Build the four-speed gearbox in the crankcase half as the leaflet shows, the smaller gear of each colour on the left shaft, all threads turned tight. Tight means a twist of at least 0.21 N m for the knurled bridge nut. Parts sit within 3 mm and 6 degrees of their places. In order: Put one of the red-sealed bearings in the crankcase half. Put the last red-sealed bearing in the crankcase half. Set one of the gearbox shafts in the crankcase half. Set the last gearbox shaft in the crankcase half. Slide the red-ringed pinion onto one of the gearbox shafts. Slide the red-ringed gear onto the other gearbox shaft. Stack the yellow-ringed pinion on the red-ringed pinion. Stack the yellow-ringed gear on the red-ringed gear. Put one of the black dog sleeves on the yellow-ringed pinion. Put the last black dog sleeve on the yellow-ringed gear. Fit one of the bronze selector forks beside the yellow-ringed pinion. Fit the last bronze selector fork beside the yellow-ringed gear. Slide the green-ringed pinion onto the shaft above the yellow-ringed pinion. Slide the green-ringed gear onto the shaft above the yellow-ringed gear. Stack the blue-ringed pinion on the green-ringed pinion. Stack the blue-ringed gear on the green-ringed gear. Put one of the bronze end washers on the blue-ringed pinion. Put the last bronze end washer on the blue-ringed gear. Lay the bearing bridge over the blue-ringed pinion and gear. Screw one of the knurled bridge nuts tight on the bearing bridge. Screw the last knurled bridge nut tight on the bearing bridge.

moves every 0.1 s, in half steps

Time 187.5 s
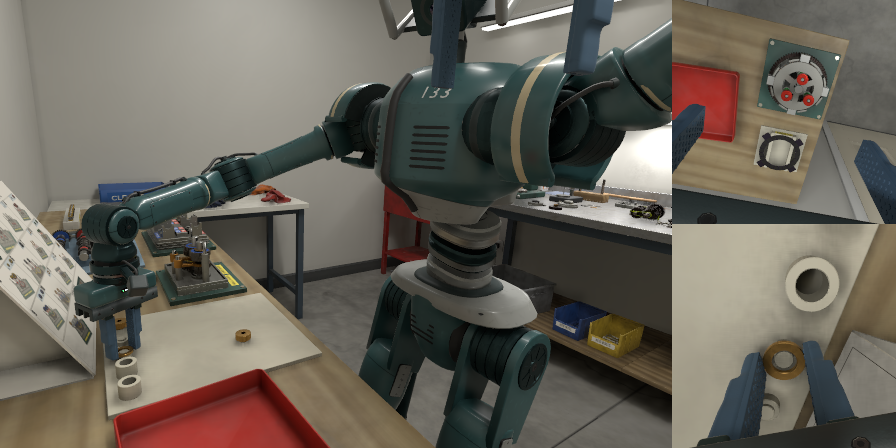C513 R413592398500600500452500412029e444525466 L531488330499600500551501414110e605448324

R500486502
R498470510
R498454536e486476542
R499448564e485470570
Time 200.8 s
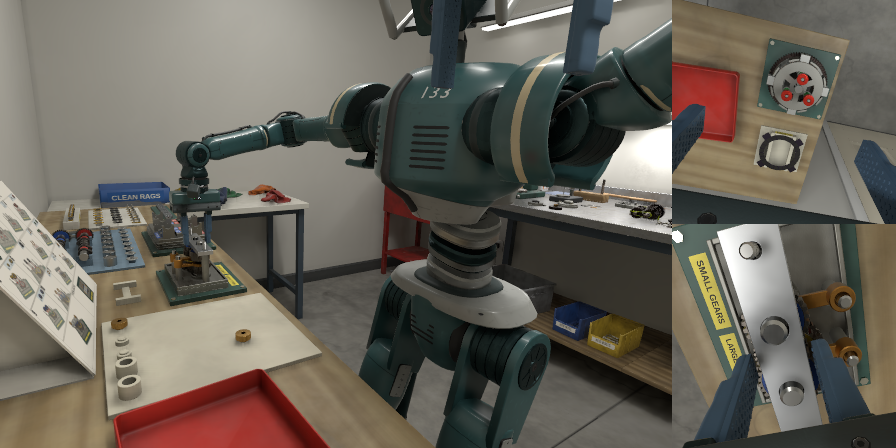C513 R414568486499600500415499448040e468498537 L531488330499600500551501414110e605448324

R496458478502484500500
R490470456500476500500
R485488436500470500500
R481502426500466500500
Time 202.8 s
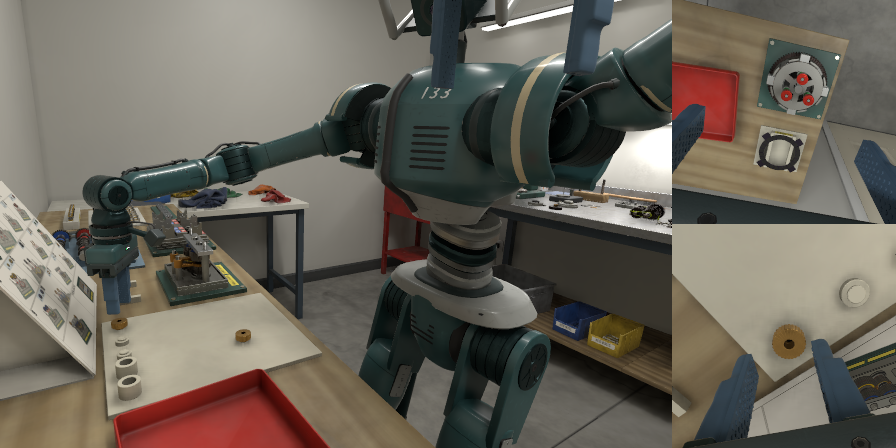C513 R398584423500600500513500401040e441519484 L531488330499600500551501414110e605448324

hold
hold
R500506500500496502500
R500514498500490500500
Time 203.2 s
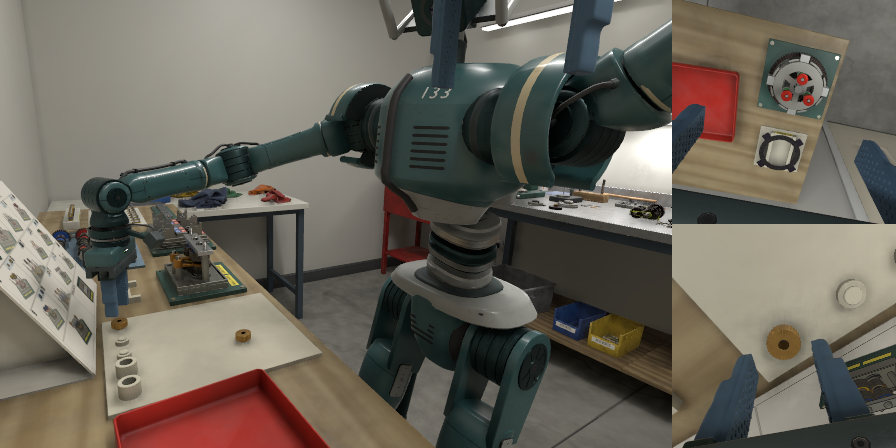C513 R398585422499600500515500401040e441520483 L531488330499600500551501414110e605448324

R500520498500480500500
R500522500500476500500
R502526500500484500500
R502528500500494500500
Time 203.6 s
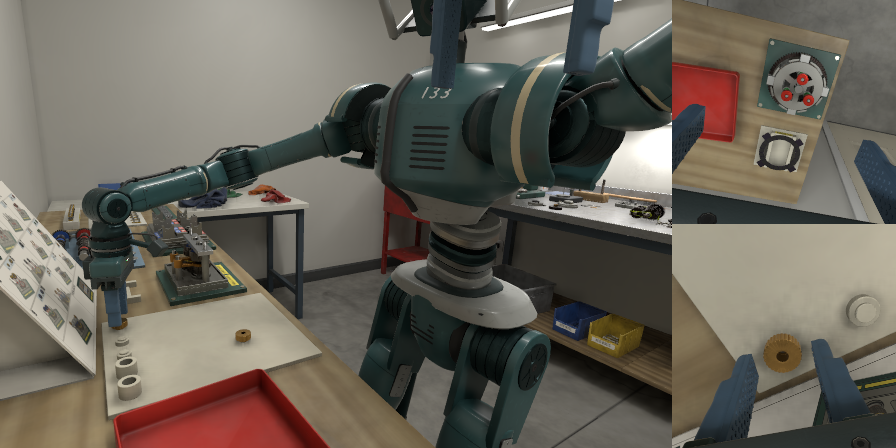C513 R399590422500600500528500404040e442521482 L531488330499600500551501414110e605448324

R500522500
R498514500500500500460
hold
hold
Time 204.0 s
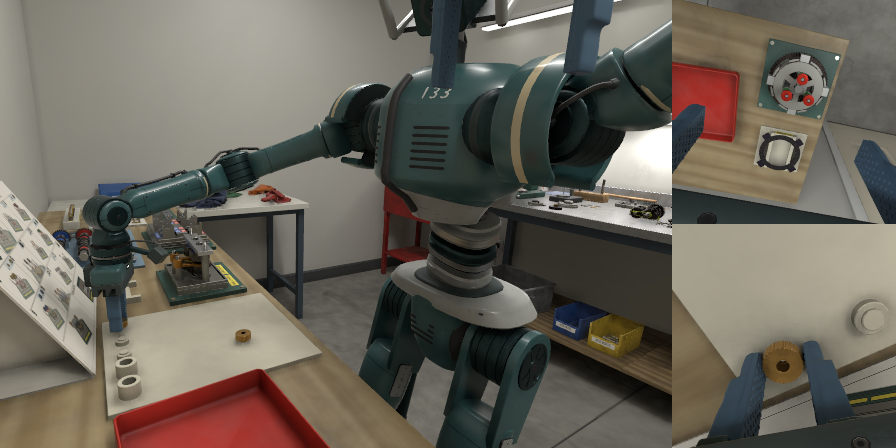C513 R398593422500600500528500404027e442523481 L531488330499600500551501414110e605448324

hold
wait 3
R502490504500496500500
R506476510500490500500
R514460526498478500500e496474544
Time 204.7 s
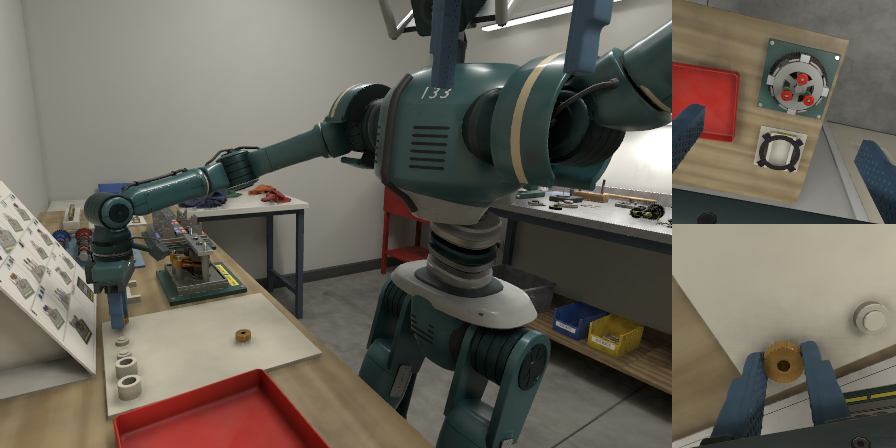C513 R399590423500600500531501405027e442522483 L531488330499600500551501414110e605448324

R522450542500464500500
R531444562500452500500
R539442572500442498500
R541442578500436498500
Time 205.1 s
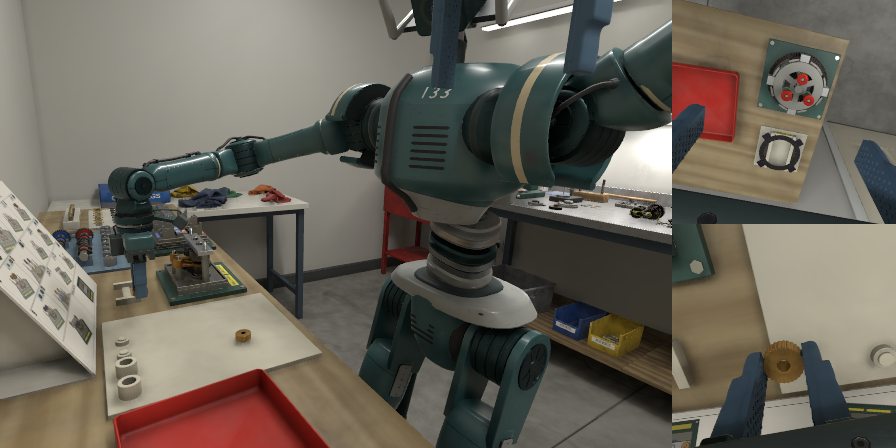C513 R405579434499600500561500421027e443515499 L531488330499600500551501414110e605448324

R543444580502434498500
R543446582502434500500
R543448582500434498500
R543452582500434498500
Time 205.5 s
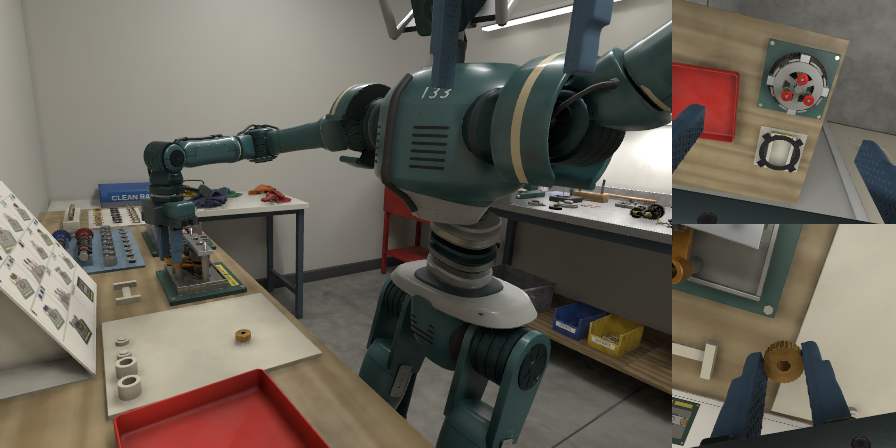C513 R414567452499600500591501458027e451507517 L531488330499600500551501414110e605448324

R543456582500438498500
R539464574500450500500
R533474562500460500500
R522488542502474500500
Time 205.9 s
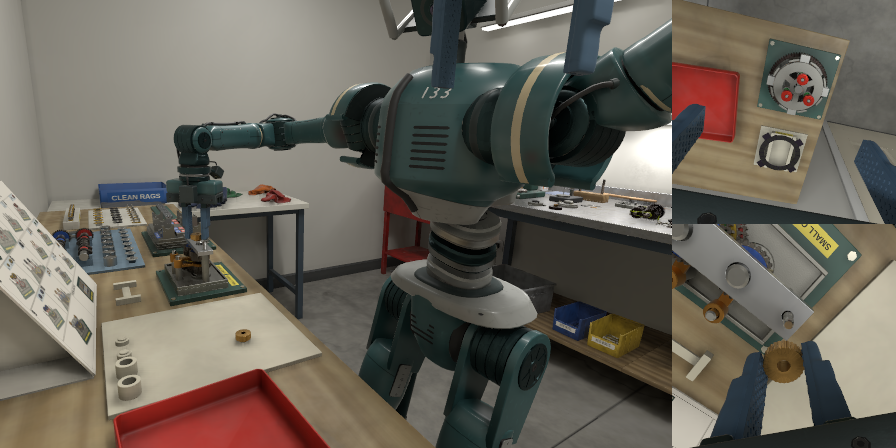C513 R422559467499600500600501496027e462500532 L531488330499600500551501414110e605448324

R512498524502484498500
R504502510
hold
hold
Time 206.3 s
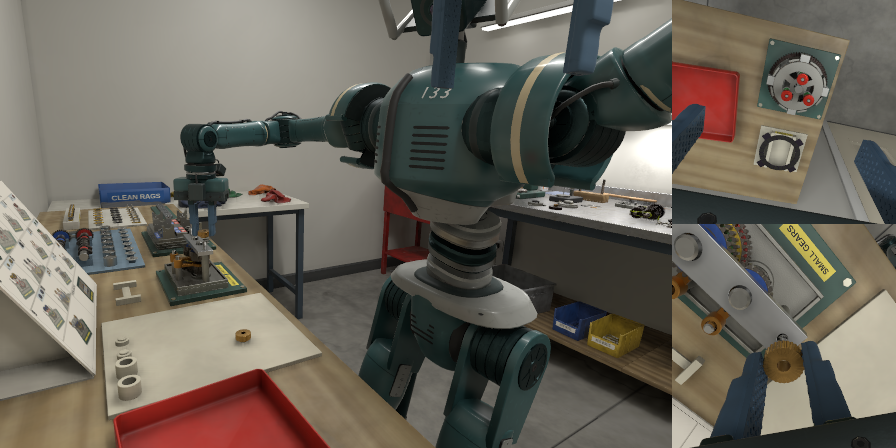C513 R424559470500600500600500503027e464499534 L531488330499600500551501414110e605448324

R500500500
hold
R500506500
R498512500
R498516500
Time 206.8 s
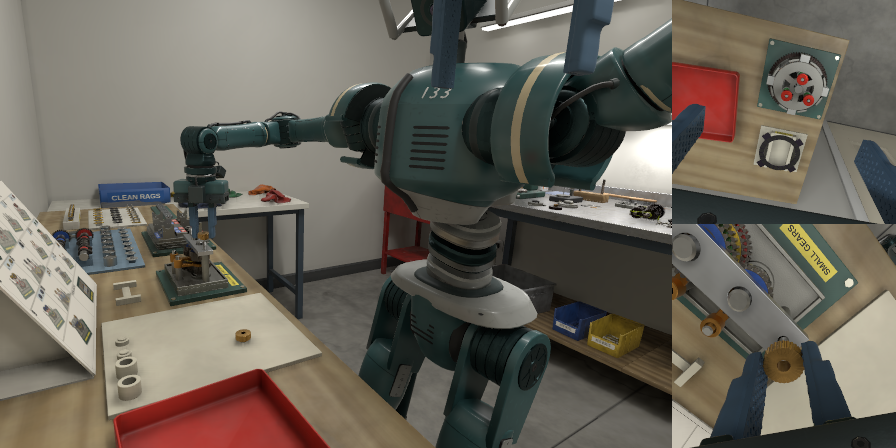C513 R423561470499600500600501503027e464499534 L531488330499600500551501414110e605448324

R500516500
R502516500
R500516500
R500514500
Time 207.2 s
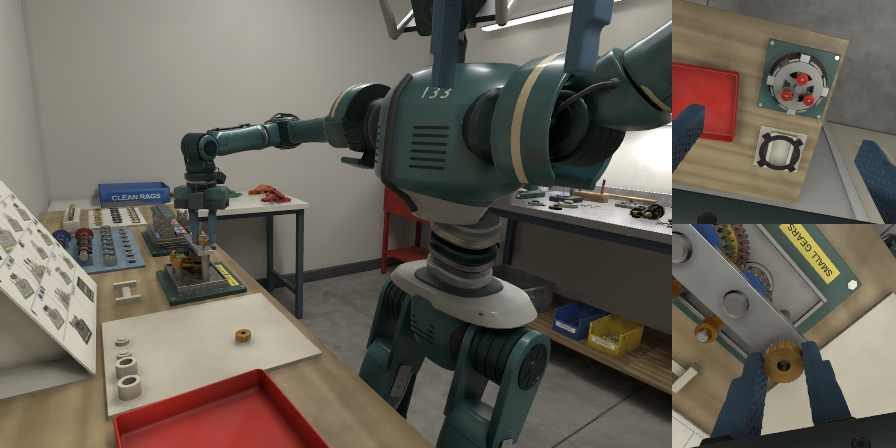C513 R423564470499600500600501503027e464500533 L531488330499600500551501414110e605448324

R500512500
R500508500
hold
hold
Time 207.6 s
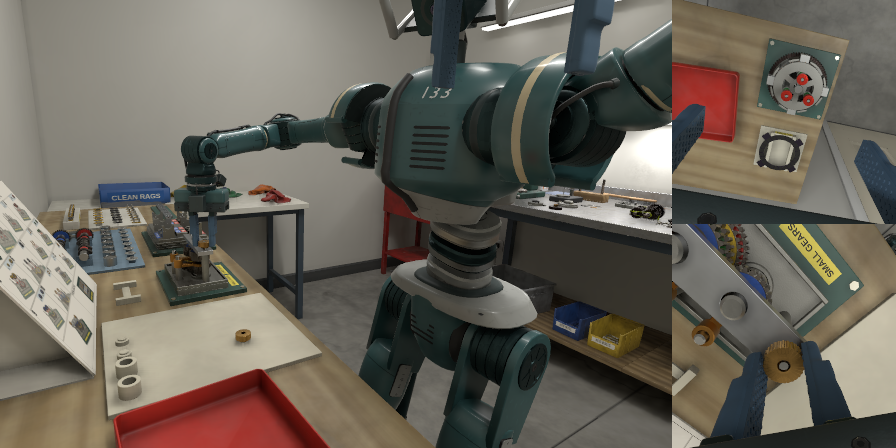C513 R424565470499600500600501503027e464500533 L531488330499600500551501414110e605448324

R500500500500524500500
R500500500500550502500
R500500500500574502500
R500500500498592500500
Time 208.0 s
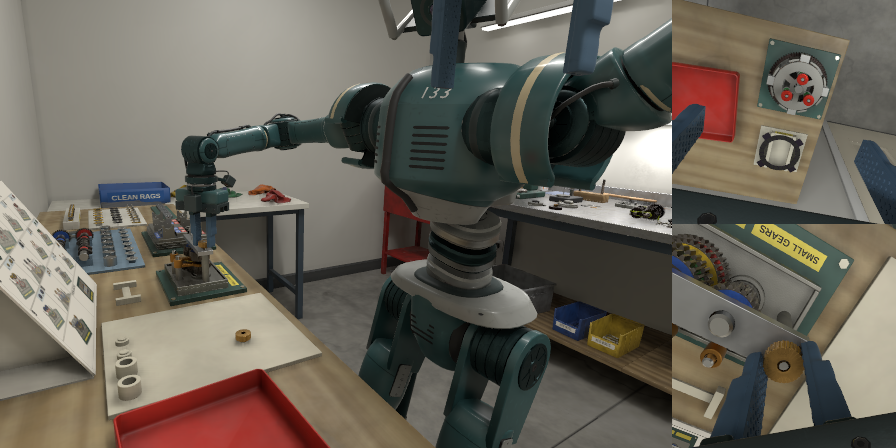C513 R423565470499600500593501463027e464500533 L531488330499600500551501414110e605448324

R500500500498602500500
R500500500500604500500
R500500500500604500500
R500500500500602500500
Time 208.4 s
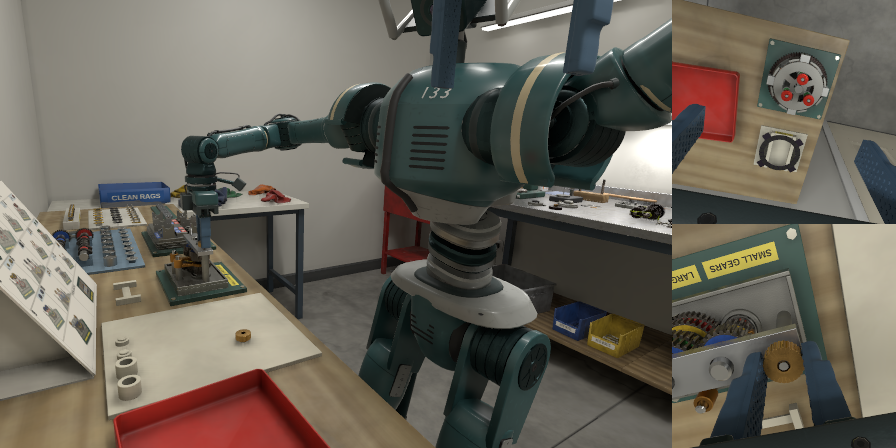C513 R423566471499600500541501409027e464500534 L531488330499600500551501414110e605448324

R500500500500602500500
R500502500500604500500
R500502500500604500500
R500502500500604500500e498496500
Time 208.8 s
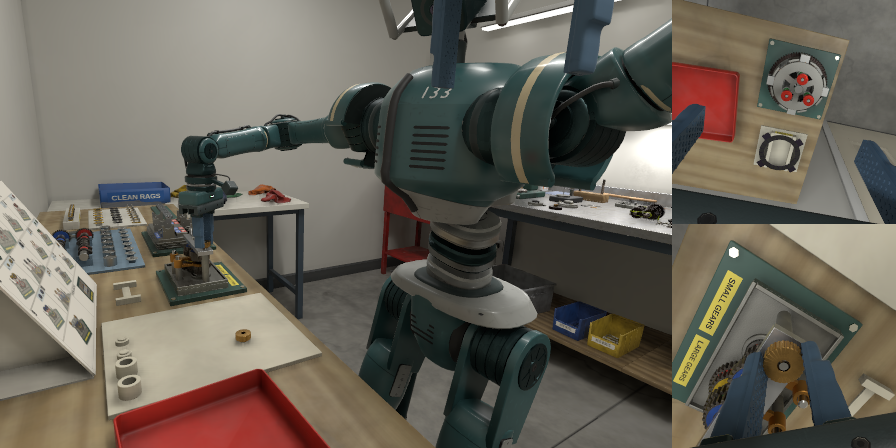C513 R423566471499600500468500405027e464501534 L531488330499600500551501414110e605448324

R500502500500604500500
R500502500500602500500
R500502498500602500500
R500502498500604500500
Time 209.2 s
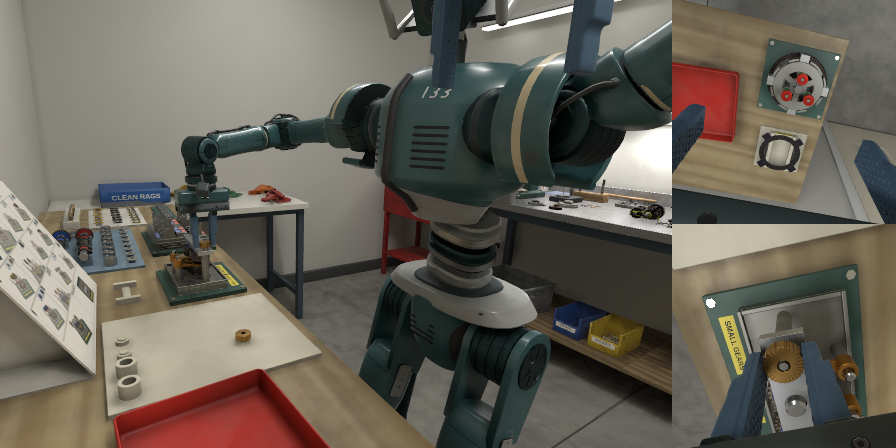C513 R423566471499600500412500453027e464500534 L531488330499600500551501414110e605448324

R500502498500604500500
R500502498500600500500
R500502498500584502500
R500502498500564502500
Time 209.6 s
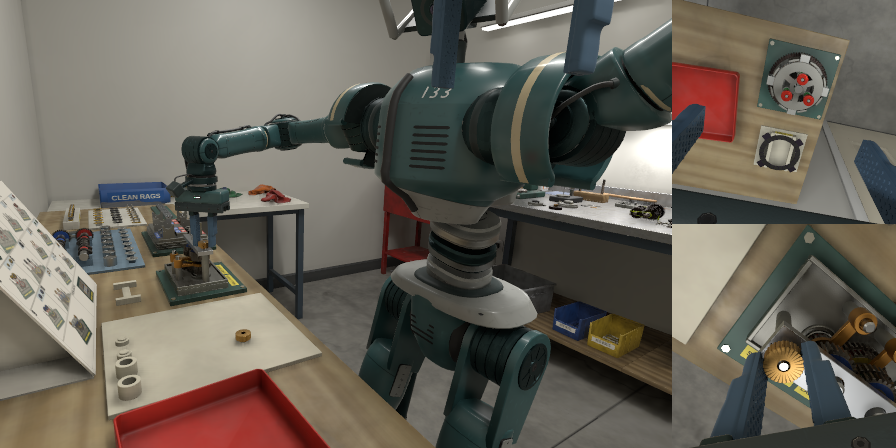C513 R424566471499600500402499518027e464500534 L531488330499600500551501414110e605448324

R500500498500536500500
hold
hold
R500500498498500500510
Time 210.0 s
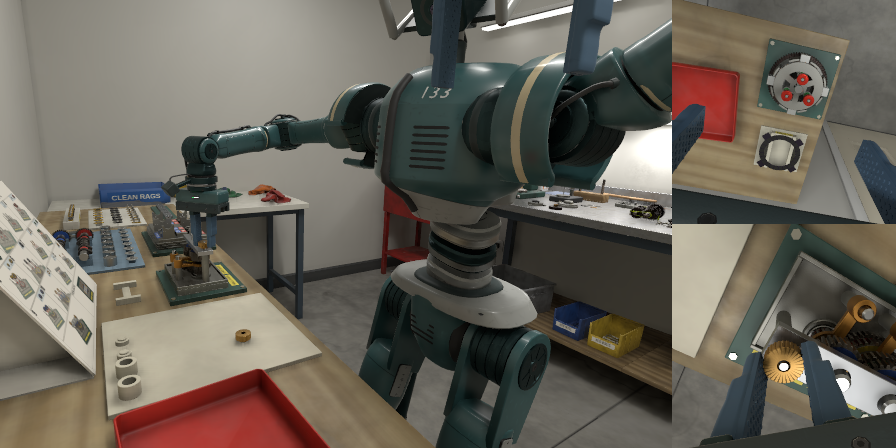C513 R424566471499600500404499528027e464500534 L531488330499600500551501414110e605448324

R500500500498498500508
R500500500500478500500
R500500500500452500500
R500500500500424500500
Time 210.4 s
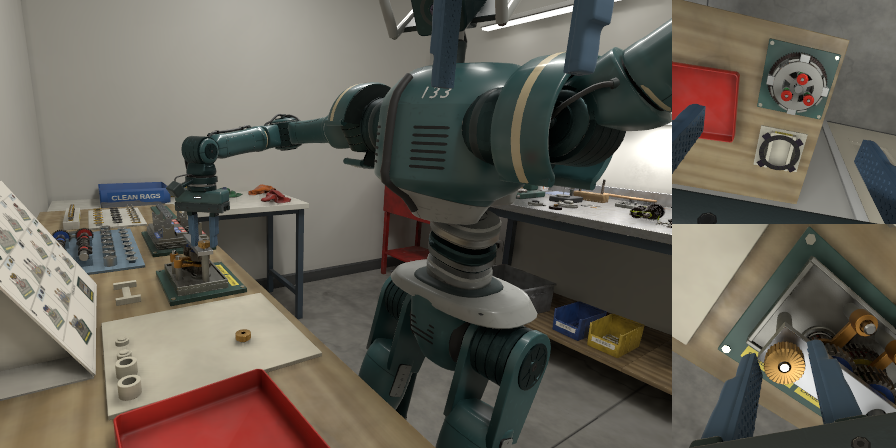C513 R424566470499600500400499505035e464500534 L531488330499600500551501414110e605448324

R500500500500406500500
R500500500500396500500
R500500500500394500500
R500500500500394500500e498492502
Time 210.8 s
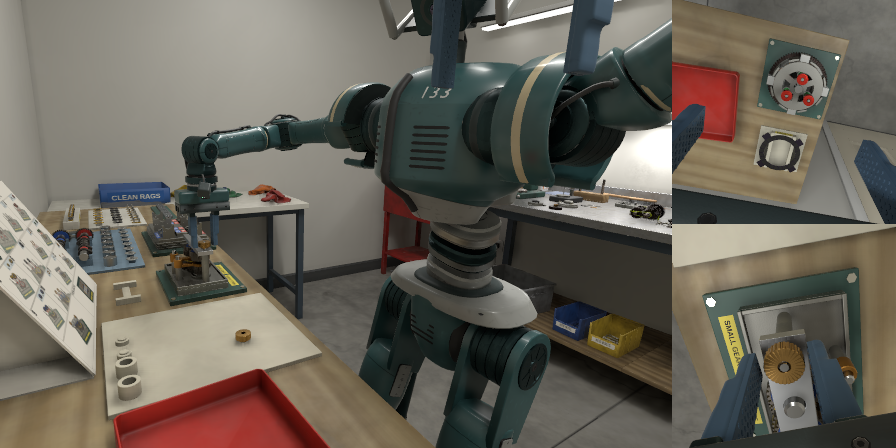C513 R424566471499600500424499435035e464501534 L531488330499600500551501414110e605448324

R500500500500394500500
R498498500500394500500
R500502502500394500500
R500500502500394500500
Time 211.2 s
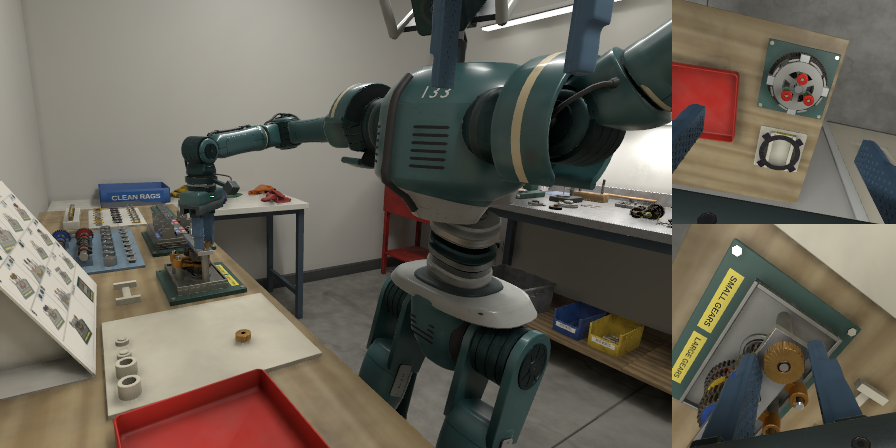C513 R424566471499600500492500400035e464500534 L531488330499600500551501414110e605448324

R500500500500394500500
R500500500500394500500
R500500500500394500500
R500500500500394502500
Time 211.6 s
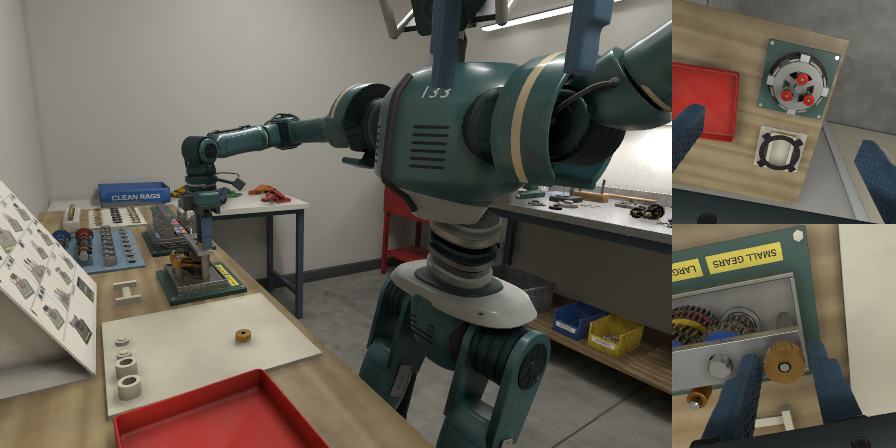C513 R423566471499600500564500423035e464500534 L531488330499600500551501414110e605448324

R500500500500394502500
R500500500500394500500
R500500500502394500500
R500500500502394500500
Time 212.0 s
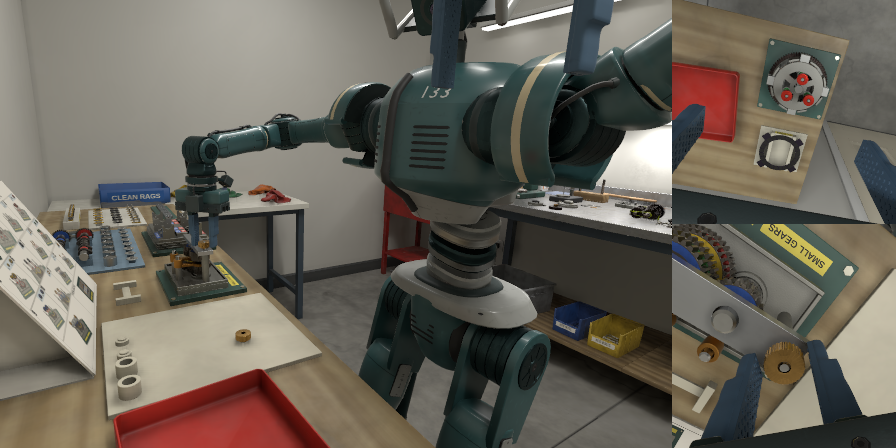C513 R424566471499600500600501490035e464500534 L531488330499600500551501414110e605448324

R500500500500394500500
R500500500500396500500
R500500500500396500500
R500500500500394500500
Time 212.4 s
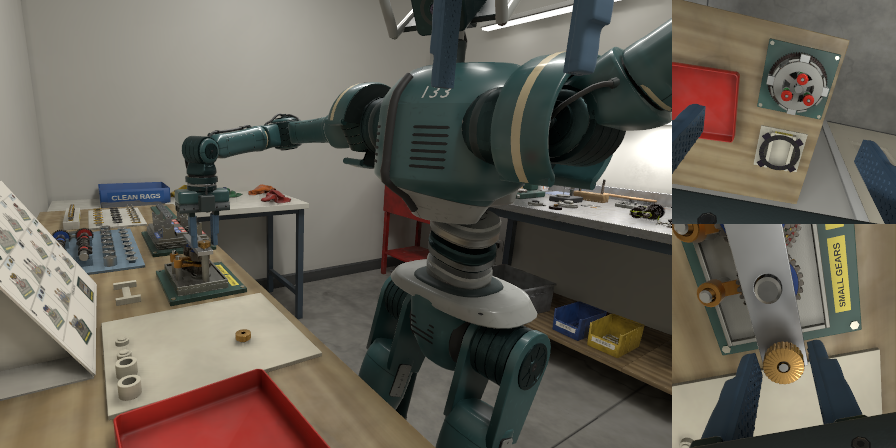C513 R424566471499600500578501562035e464500534 L531488330499600500551501414110e605448324

R500500500500394500500
R500500500500394500500
R500500500500394500500e498494500
R500500500500394500500
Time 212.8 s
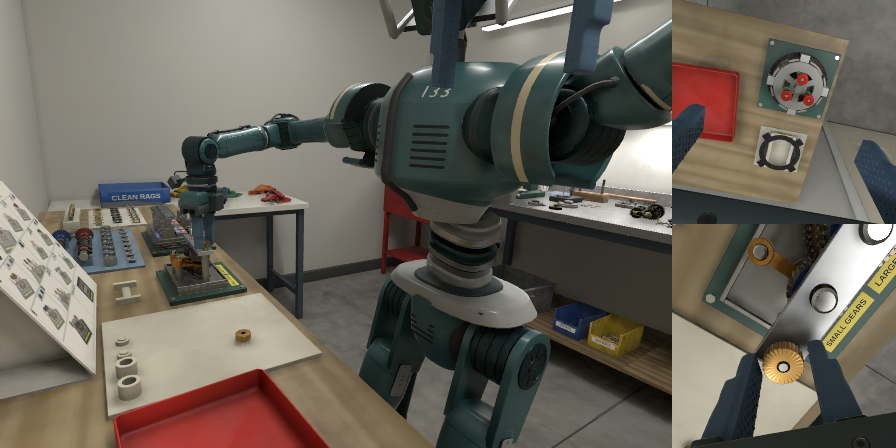C513 R423566471499600500512500599035e464500534 L531488330499600500551501414110e605447324

R500500500500394500500
R500502500500394500500
R500500500500398500500
R500500500500414500500
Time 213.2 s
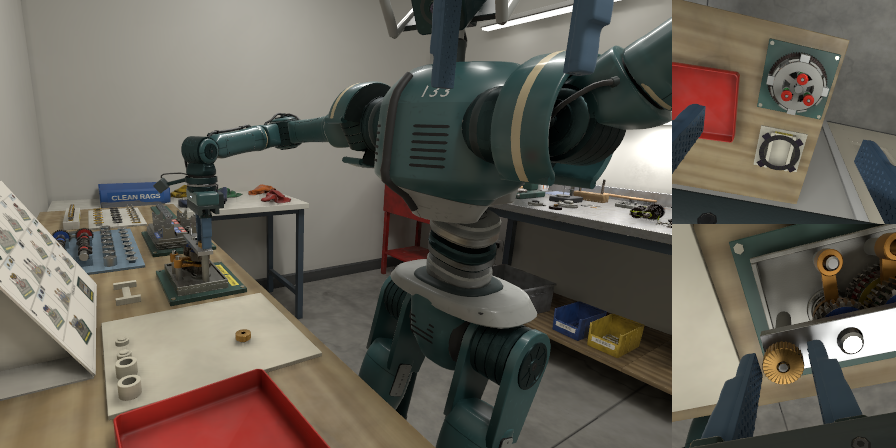C513 R424566471499600500441500581035e464500534 L531488330499600500551501414110e605447324

R500500500500436500465
R500500500500464500500
R500500500500492500500
R500500500500522500500
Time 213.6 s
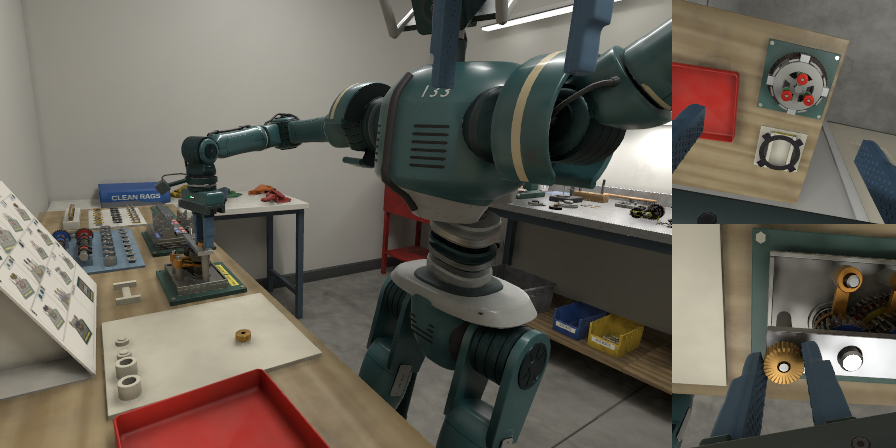C513 R424566471499600500426499567027e464500534 L531488330499600500551501414110e605447324

R500500500500548500500
R500500500500576500500
R500500500500596500500
R500500500500604500500
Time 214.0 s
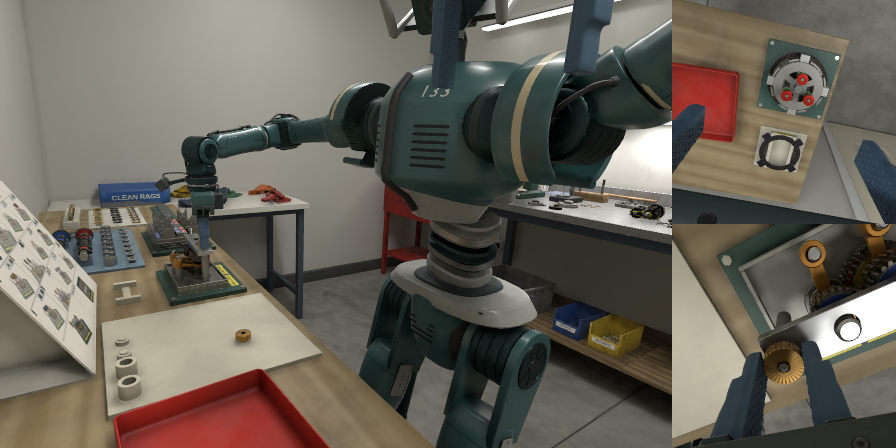C513 R424566471499600500476500597027e464500534 L531488330499600500551501414110e605447324

R500500500500606500500
R500500500500606500500
R500500500500606500500
R500500500500606500500
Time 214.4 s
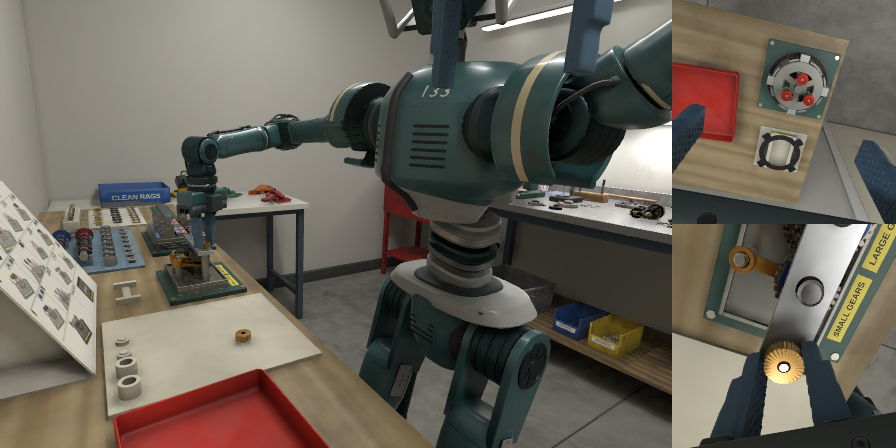C513 R424566471499600500551501586027e464500534 L531488330499600500551501414110e605447324

R500500500500606500500
R500500500500606500500e498494502
R500500500500606500500
R500500500500606500500
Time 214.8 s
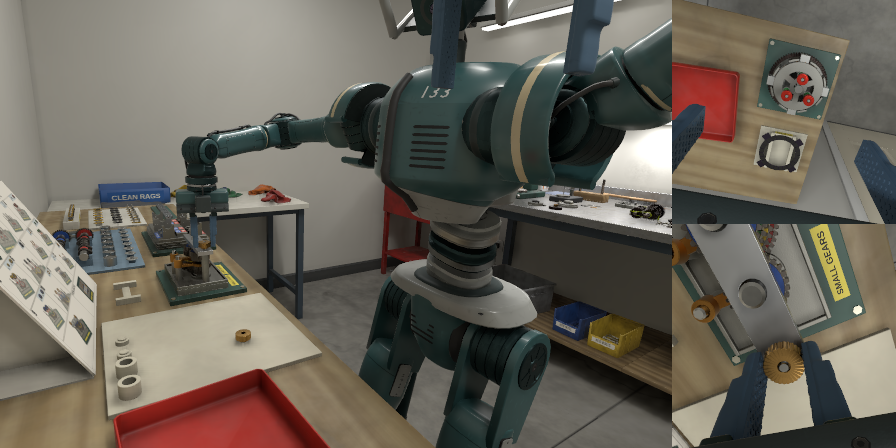C513 R424566471499600500597501526027e464500534 L531488330499600500551501414110e605448324

R500500502500606500500
R500500502500606500500
R500500500500606500500
R500500500500606500500
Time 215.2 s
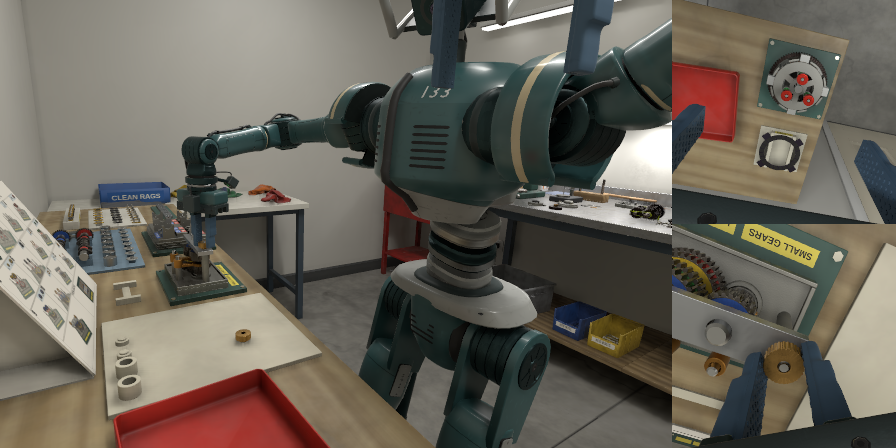C513 R423566471499600500587501451027e464500534 L531488330499600500551501414110e605447324

R500500500500606500500
R500500500500606500500
R500500500500606500500
R500500500500606500500
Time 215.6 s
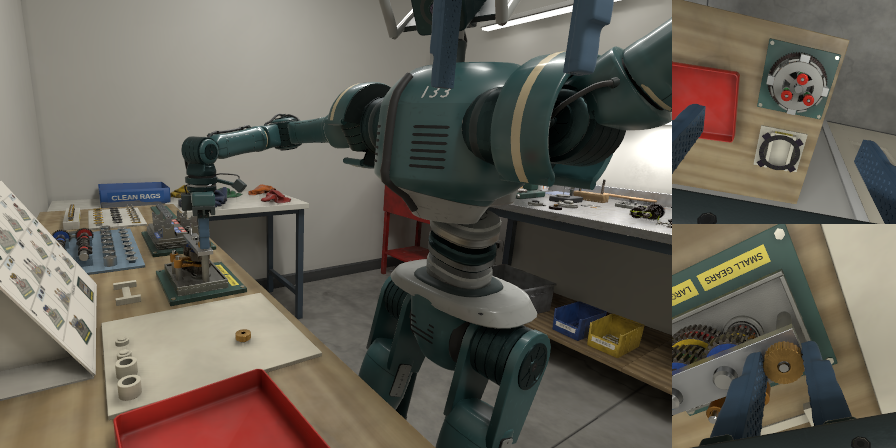C513 R423566471499600500528500404027e464500534 L531488330499600500551501414110e605447324

R500500500500606500500
R500500500500606500500
R500500500500606500500
R500500500500606500500
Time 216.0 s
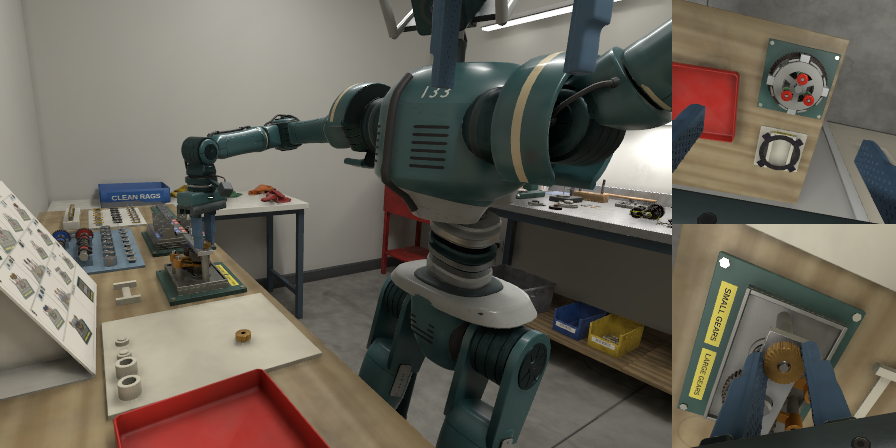C513 R423566471499600500452500412027e464501534 L531488330499600500551501414110e605447324

R500500500500606500500
R500500500500606500500e498494502
R500500500500606500500
R500500500500608500500
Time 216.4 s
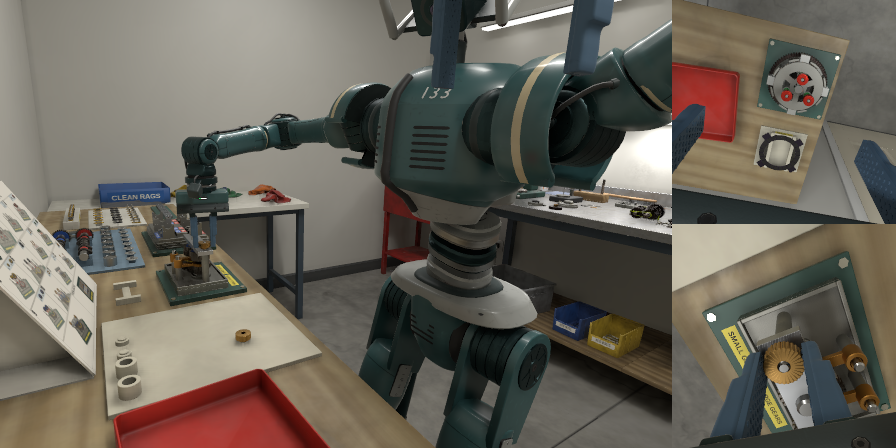C513 R423566471499600500404499471027e464500534 L531488330499600500551501414110e605448324

R500500500500604500500
R500500500500586500500
R500500500500564500500
R500500500500536500500
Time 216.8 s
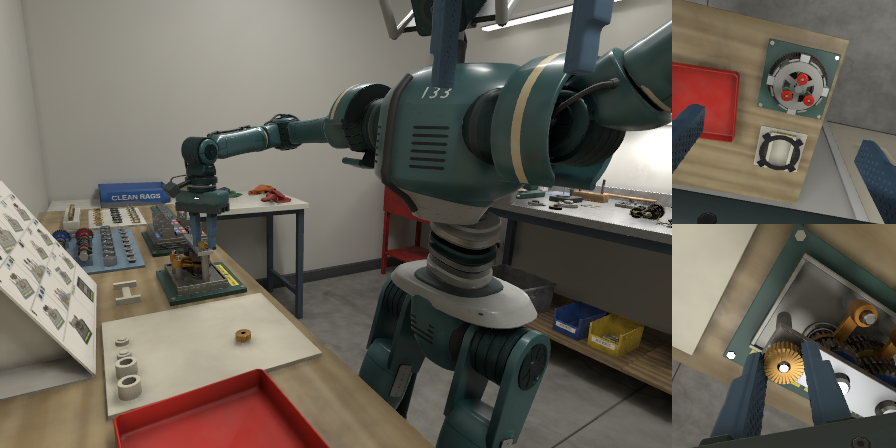C513 R424566471499600500404499527027e464500534 L531488330499600500551501414110e605448324

hold
hold
R500500500500500500510
R500500500500498500508
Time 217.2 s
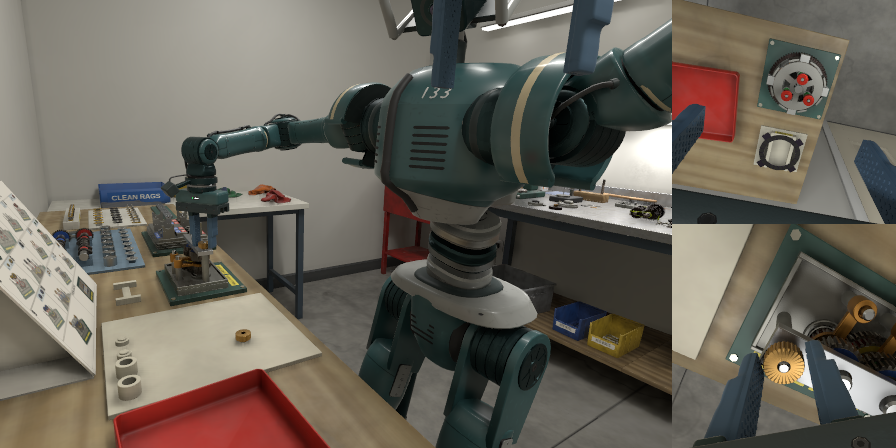C513 R424566471499600500404499529036e464500534 L531488330499600500551501414110e605448324

R500500500500478500500
R500500500500452500500
R500500500500424500500
R500500500500406500500
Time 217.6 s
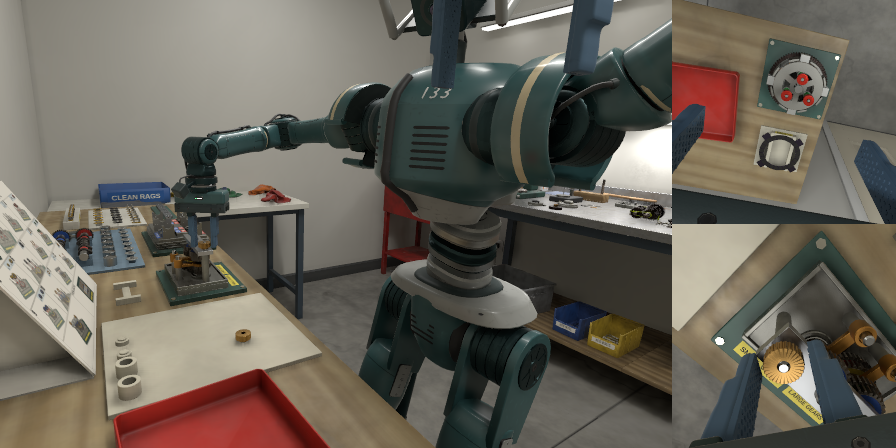C513 R423566471499600500401499488035e464500534 L531488330499600500551501414110e605448324

R500500500500396500500
R500500500500394500500
R500500500500394500500
R500500500500394500500
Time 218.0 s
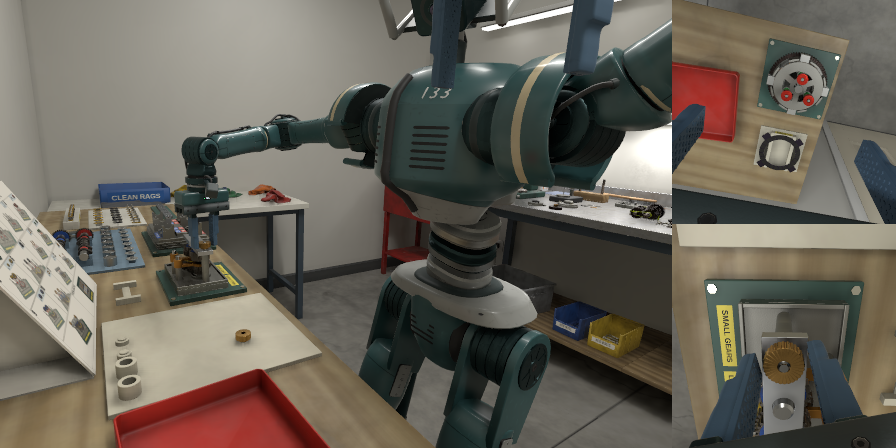C513 R423566471499600500437499422035e464500534 L531488330499600500551501414110e605448324

R500500500500394500500
R500500500500394500500
R500500500500394500500
R500500500500394500500e498492502
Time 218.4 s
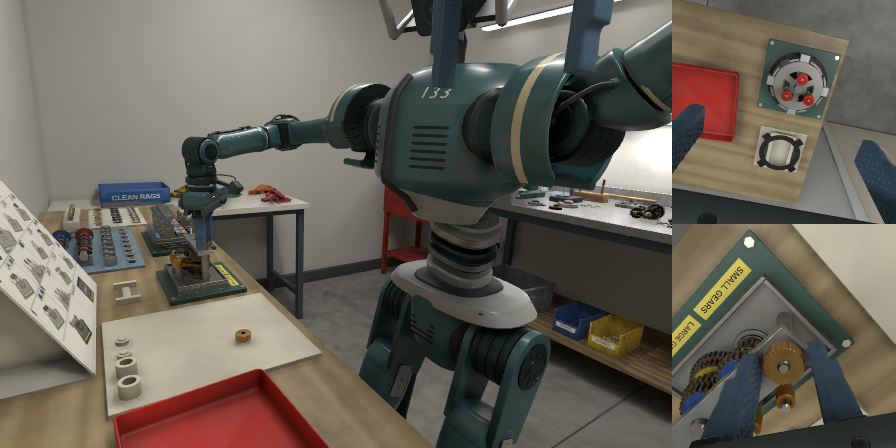C513 R424566471499600500510500401035e464501534 L531488330499600500551501414110e605448324

R500500500500394500500
R500498500500394500500
R500500502500394500500
R500500500500394500500
